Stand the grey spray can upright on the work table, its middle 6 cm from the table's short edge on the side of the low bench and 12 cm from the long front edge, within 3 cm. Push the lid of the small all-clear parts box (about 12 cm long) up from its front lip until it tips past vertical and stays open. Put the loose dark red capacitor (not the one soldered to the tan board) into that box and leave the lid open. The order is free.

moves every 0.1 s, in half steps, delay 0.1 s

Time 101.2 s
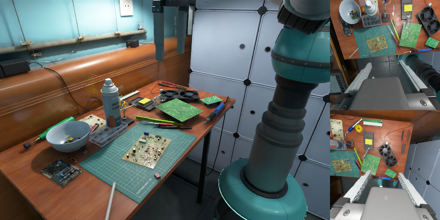C528 R515525452500600499558501581080e571476488 L500527374499600500558500581080e537475318

hold
L498500499
L491502499500496503500
L478506497503492510500e495526494
L465510495505488513500e490544490
L452512495506482516500e486552492
L441512500507478522500e480562498
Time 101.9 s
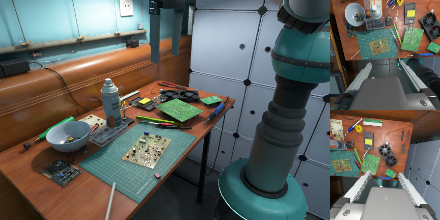C528 R515525452500600499558501581080e571476488 L494528374492600503552502585080e535482316

L434512510507478525500e472570505
L429508521509478526500e462568515
L426502531509476529500e460566526
Re500500500 L428490542510478531500e457556536
L433480550511480530500e456544542
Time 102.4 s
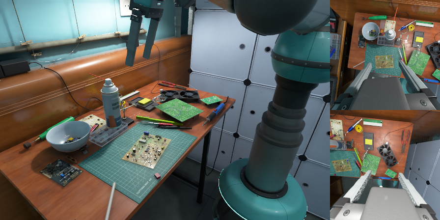C528 R515525452500600499558501581080e571476488 L476530379468594507531503595080e525500322

L440472553509482529500e457532548
L450470550509486526500e462522547
L463470542507490522500e471512538
L475474532506492516500e480506525
L487482518503496510500
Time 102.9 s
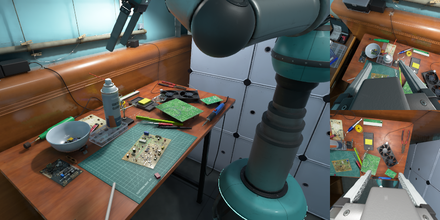C528 R515525452500600499558501581080e571476488 L462522392446584509517501598080e516506333

L495492507
hold
hold
L500502500
R500508500 L500508500
R500520500e500518500 L500522500e502520497
